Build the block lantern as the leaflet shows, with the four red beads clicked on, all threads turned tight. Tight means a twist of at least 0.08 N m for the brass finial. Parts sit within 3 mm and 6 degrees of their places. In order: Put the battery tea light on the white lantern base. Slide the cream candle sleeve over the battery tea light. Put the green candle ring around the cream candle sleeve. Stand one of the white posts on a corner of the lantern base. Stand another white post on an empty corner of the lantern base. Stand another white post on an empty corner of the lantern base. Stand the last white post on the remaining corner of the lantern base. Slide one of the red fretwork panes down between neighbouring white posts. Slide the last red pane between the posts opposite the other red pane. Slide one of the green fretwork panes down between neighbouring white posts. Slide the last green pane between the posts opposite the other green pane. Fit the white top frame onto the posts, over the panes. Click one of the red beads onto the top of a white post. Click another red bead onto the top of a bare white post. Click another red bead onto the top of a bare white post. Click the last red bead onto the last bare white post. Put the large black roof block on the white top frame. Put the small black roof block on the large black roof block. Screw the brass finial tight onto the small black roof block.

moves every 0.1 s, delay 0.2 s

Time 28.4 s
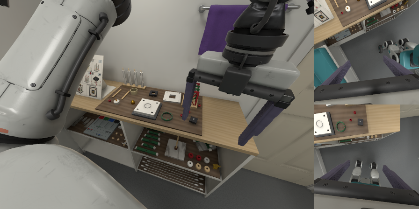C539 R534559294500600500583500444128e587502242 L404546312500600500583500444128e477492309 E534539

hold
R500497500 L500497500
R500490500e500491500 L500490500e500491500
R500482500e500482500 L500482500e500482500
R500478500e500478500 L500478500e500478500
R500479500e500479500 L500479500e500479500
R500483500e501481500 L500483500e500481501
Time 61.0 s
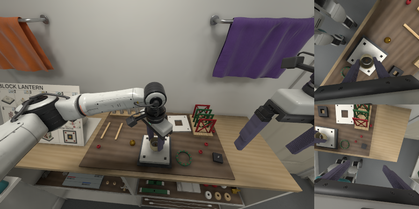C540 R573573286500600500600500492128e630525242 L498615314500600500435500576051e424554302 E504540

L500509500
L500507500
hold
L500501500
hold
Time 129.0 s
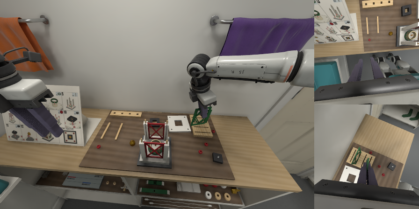C540 R554597340533594510525501403003e587518286 L419574299500600500600500498031e365530252 E504540

R454470477499463500500
R453470476499464500500
R454471476499464500500
R457473478499467500500
R463477481499471501500
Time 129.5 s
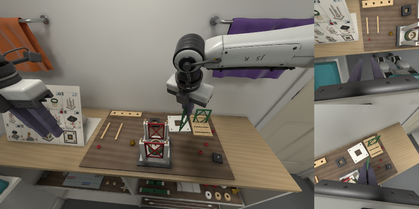C540 R528580328520594529582500443003e585508282 L419574299500600500600500498031e365530252 E504540

R471487484499477501500e494493498
R479498489500484500500
R489509494500491500500
R496516498
R500512501
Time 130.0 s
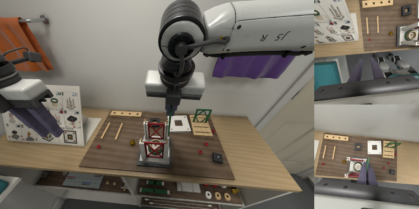C540 R510570318504594534599499489003e581503282 L418573299500600500600500498031e365530252 E504540

hold
hold
hold
R501503500
R501506499
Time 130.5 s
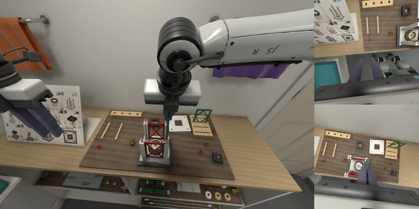C540 R509575317503594534600500492003e581506283 L419573299500600500600500498031e365530252 E504540

R500508499
R500506500
R500504500
hold
hold
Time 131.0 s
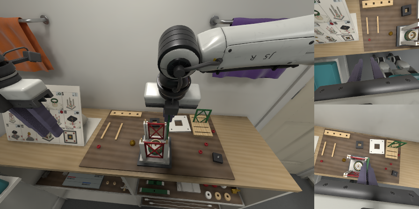C540 R509577317503594534600500492003e581507283 L419573299500600500600500498031e365530252 E504540

R499501500
R499498500
hold
R500499501
R500502501
R500505500
hold
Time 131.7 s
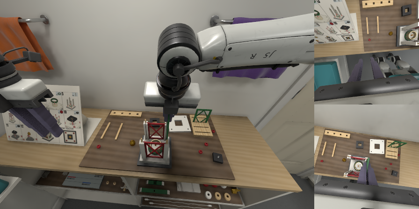C540 R509577317503594534600500492003e581506283 L418573299500600500600500498031e365530252 E504540

hold
hold
R500511500
R500523500
R500530500
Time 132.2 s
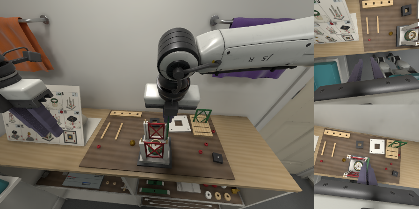C540 R509578317503594534600500492003e581507283 L419573299500600500600500498031e365530252 E504540

R500531500
R501532500
R500532500
R500531500
R500528500
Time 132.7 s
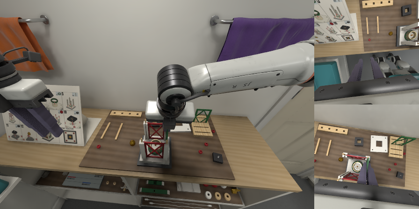C540 R509593317503594534600499492003e580514287 L419573299500600500600500498031e365530252 E504540

R500521500e498508503
R500514500e497505502
R500507499e500502501
R500502500
R500501500
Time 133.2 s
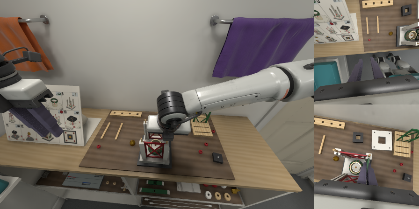C540 R509607317503594534600499492003e578521289 L419573299500600500600500498031e365530252 E504540

hold
R500501500500500500511
hold
hold
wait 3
R500498500
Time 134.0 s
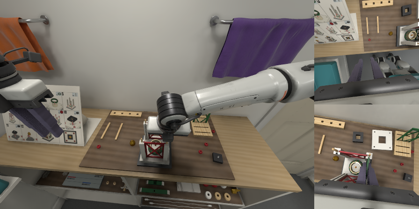C540 R509607317503594534600500492014e578521289 L419574299500600500600500498031e365531252 E504540

R500486500
R500472500
R500463500
R503461500500502500500
R516470499500510500500
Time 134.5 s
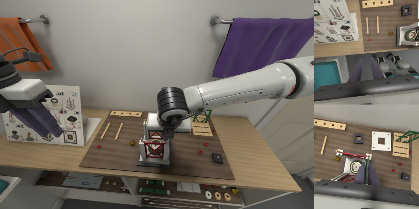C540 R509601317503594534600500492014e579518288 L418574299500600500600500498031e365530252 E504540

R530483500500519500500
R542495510501530500500
R550503523501539499500e510498495
R549506535501543499500
R544507543501543499500
